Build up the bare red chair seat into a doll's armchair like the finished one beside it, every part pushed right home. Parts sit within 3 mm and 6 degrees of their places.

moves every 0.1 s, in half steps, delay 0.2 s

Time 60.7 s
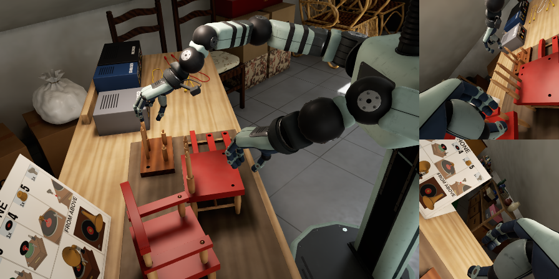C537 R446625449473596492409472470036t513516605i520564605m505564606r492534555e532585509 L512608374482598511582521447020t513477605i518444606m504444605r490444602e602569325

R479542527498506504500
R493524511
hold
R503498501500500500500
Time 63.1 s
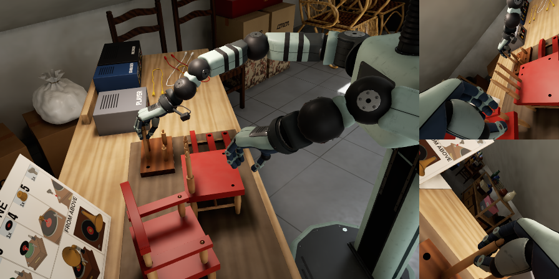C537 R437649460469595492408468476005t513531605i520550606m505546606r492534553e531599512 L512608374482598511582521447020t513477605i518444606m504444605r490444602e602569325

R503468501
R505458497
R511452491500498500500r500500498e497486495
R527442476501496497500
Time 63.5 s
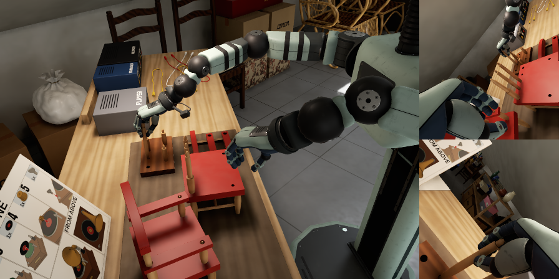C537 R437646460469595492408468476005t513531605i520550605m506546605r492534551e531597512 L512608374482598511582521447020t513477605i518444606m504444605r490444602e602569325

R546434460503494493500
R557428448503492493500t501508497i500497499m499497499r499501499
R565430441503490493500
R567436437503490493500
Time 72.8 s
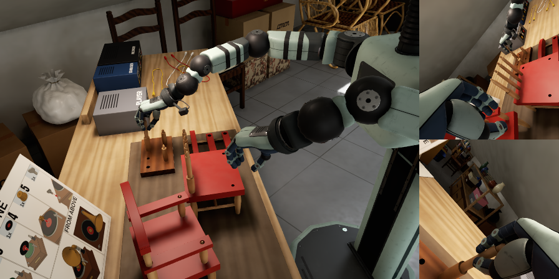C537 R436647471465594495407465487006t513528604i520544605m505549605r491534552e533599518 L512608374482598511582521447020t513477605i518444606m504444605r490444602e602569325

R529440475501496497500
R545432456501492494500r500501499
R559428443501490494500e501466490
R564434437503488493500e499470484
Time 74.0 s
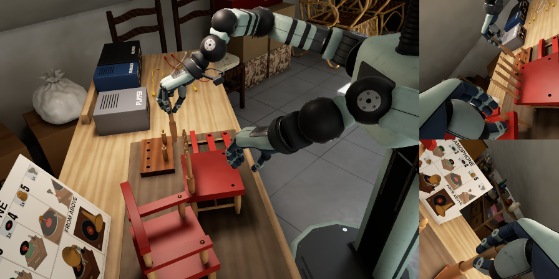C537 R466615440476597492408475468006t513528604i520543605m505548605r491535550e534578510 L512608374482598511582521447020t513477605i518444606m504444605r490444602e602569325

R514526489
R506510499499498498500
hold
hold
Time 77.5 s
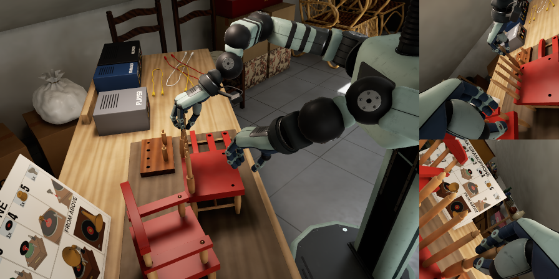C537 R473623430473596494411473462005t512528604i520543605m506548605r491535549e532581506 L512608374482598511582521447020t513477605i518444606m504444605r490444602e602569325

R501500502502500485500
R500498500503500482500
R500498500502500485500
R501500502501500490500
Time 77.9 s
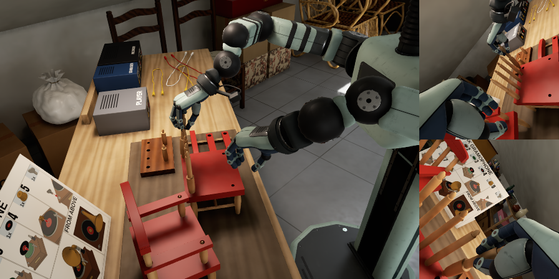C537 R473623431478597495410478462005t512528604i519543604m505548605r491535550e532580504 L512608374482598511582521447020t513477605i518444606m504444605r490444602e602569325

hold
hold
hold
hold
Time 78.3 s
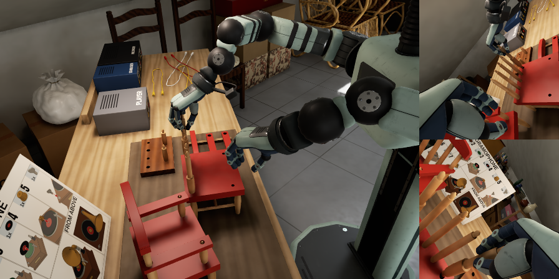C537 R473623430486599496409485462005t512528604i519543604m505548605r491535550e532579502 L512608374482598511582521447020t513477605i518444606m504444605r490444602e602569325

R502498503502500499500
R503500501504500500500
R503502501
R503506501
R502510503
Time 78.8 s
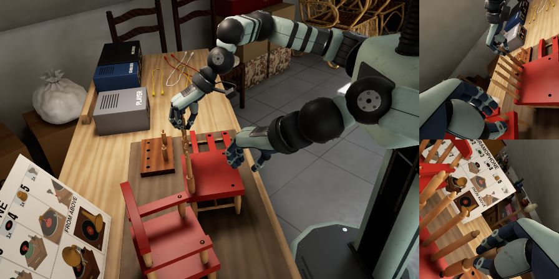C537 R473623430486599497409486462005t512528604i519543604m505548605r491535550e532579501 L512608374482598511582521447020t513477605i518444606m504444605r490444602e602569325

R502512503
R502512503
R502510503
R502510503
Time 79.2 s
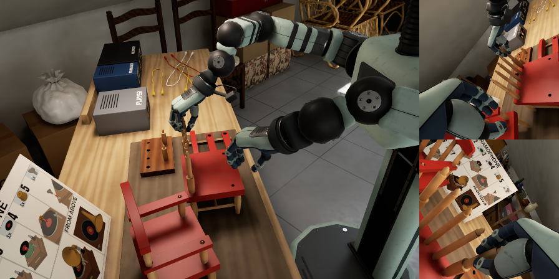C537 R473625430486599498409486462005t512528604i519543604m505548605r491535550e532580501 L512608374482598511582521447020t513477605i518444606m504444605r490444602e602569325

R503510501
R503508501
hold
R502500503
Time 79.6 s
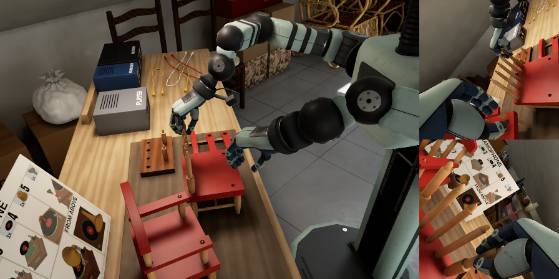C537 R473628430486599498409486462005t512528604i519543604m505548605r491535550e532581502 L512608374482598511582521447020t513477605i518444606m504444605r490444602e602569325

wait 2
Rt500503499m500497499
Rt500501500m500499500
Rt500499500i500501500m500501500
hold
Rt500499500i500502500m500501500
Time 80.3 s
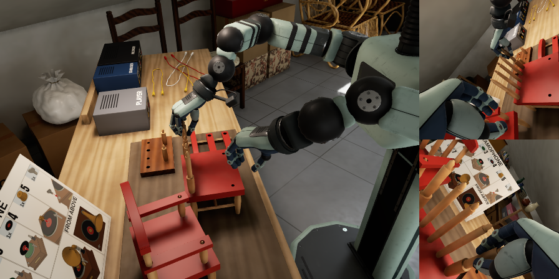C537 R473628430486599498409486462006t512527605i519543604m505549605r491535550e532581502 L512608374482598511582521447020t513477605i518444606m504444605r490444602e602569325

Rt500499500i500502500m500501500
Rt500495500i500505500m500505500
Ri500509501m500505500r500499502
Rt500497500i500509501r500499504
Rt501500500
Rr500500503
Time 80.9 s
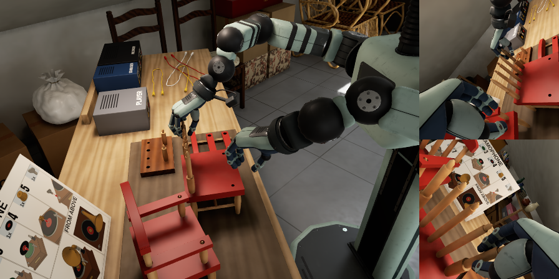C537 R473628430486599498409486462015t512523605i519548604m505553605r491535551e532581502 L512608374482598511582521447020t513477605i518444606m504444605r490444602e602569325

Ri500502500
hold
hold
R494474525t500497500i500503500m500503500
R486452549498502501500t500494500i500506500m500507500
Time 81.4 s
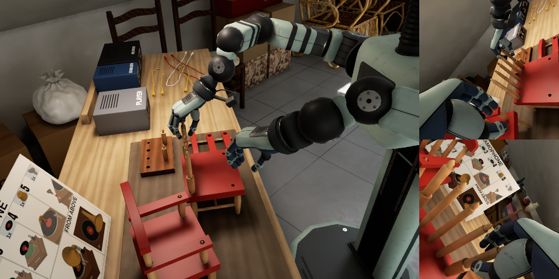C537 R473628430486599498409486462019t513523604i519555605m505555605r491534555e532581502 L512608374482598511582521447020t513477605i518444606m504444605r490444602e602569325

R481446575497504507500t500491500i500509500m500510500e511490552
R478462594496508509500e514504569
R474502598494512513500e516526579
R470542589491514515500
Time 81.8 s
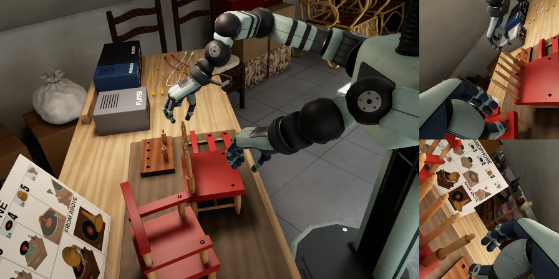C537 R470620441483599497408483464033t513517605i519562605m505563605r491534555e533579508 L512608374482598512582521447020t513477605i518444606m504444605r490444602e602569325

R458576561492512514500
R446590531494510513500
R447596505495508510500
R455598495497506507500
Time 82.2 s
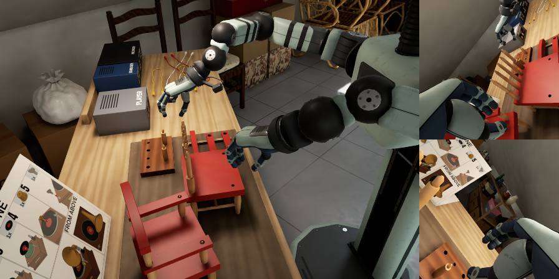C537 R461630457473596493408473473038t513514604i519565605m505565605r491534555e536586523 L512608374482598511582521447020t513477605i518444606m504444605r490444602e602569325

R471586495498502504500e489550483
R487566498e492542491
R498536501e495524496
R503512501e498512497
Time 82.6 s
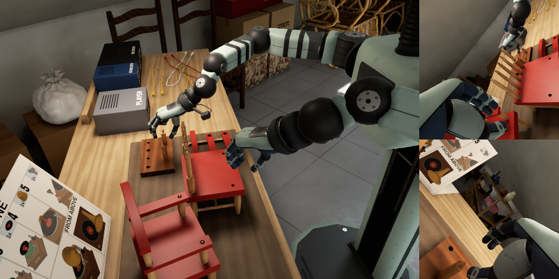C537 R453649456469595492408469477038t513514604i519565605m505565605r491534555e534597521 L511608374482598511582521447020t513477605i518444606m504444605r490444602e602569325

hold
hold
hold
hold
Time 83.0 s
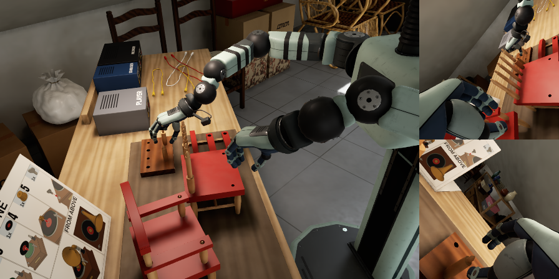C537 R453652456469595492408468477038t513514604i519565605m505565605r491534555e534600521 L512608374482598511582521447020t513477605i518444606m504444605r490444602e602569325

hold
R502496499
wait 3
R506522501t500505500i500497500m500496500
R508544502t500506500i500495500m500495500
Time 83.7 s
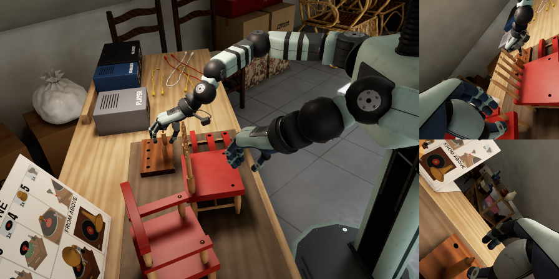C537 R452652456469595492408468477038t513514604i519565605m505565605r491534555e534600521 L512608374482598511582521447020t513477605i518444606m504444605r490444602e602569325

R507552503500502500500t500506500m500495500
R504542502t500505500i500495500m500495500
R503526501t500504500i500495500m500495500
R503508501t500504500i500495500m500495500
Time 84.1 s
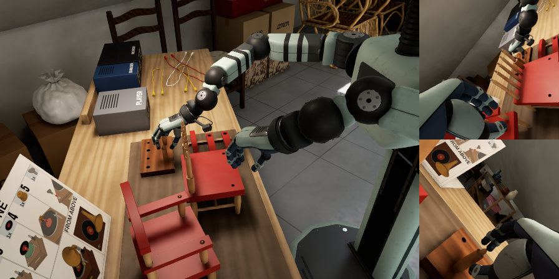C537 R453659456469595492408468477029t513519605i519561605m505561605r491534555e534603521 L512608374482598511582521447020t513477605i518444606m504444605r490444602e602569325

Rt500504500i500495500m500495500
Rt500504500i500495500m500495500
Rt500504500i500495500m500495500
Rt500504500i500495500m500495500
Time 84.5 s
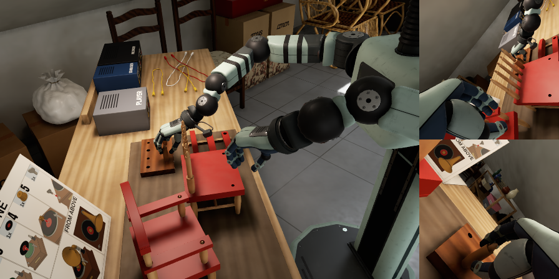C537 R453663456469595492408468477019t513524605i519555605m505555605r491534555e534605520 L512608374482598511582521447020t513477605i518444606m504444605r490444602e602569325

Ri500495500m500495500
Rt500501500i500499500m500499500
Rt500506498i500498499m500498499
Rt500509497i499497498m500498498r500500498
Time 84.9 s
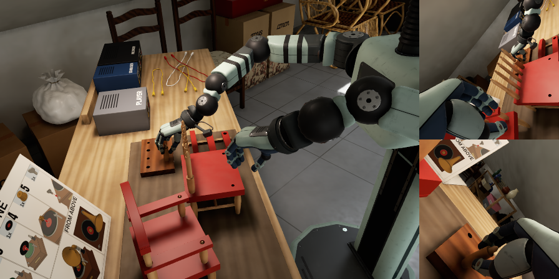C537 R453663456469595492408468477012t513526605i520551606m505550606r491534555e534605520 L512608374482598511582521447020t513477605i518444606m504444605r490444602e602569325

Rm500497498
Rt501508498i499495499m500496498r500500498
R503496501r500500498
R503482501r500500498
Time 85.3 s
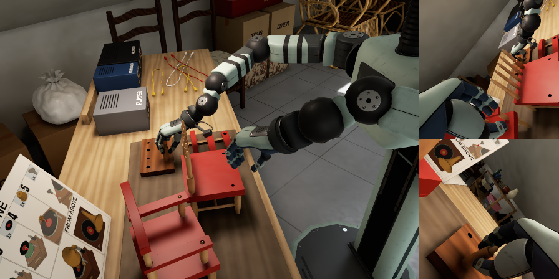C537 R453663456469595492408468477010t513527604i520551605m505550605r491534554e534605520 L512608374482598511582521447020t513477605i518444606m504444605r490444602e602569325

R503466501t501508498r500500498
R508456498500498500500
R517452497r500500498
R543446490502494499500e505482516
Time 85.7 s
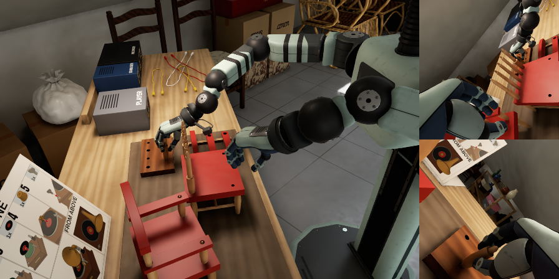C537 R453660456469595492408468477010t513527605i520550606m505550605r491534551e534603521 L512608374482598511582521447020t513477605i518444606m504444605r490444602e602569325

R569440483502488496500
R588440479502486496500r500501499
R596444476502486496500
R597450471502484496500
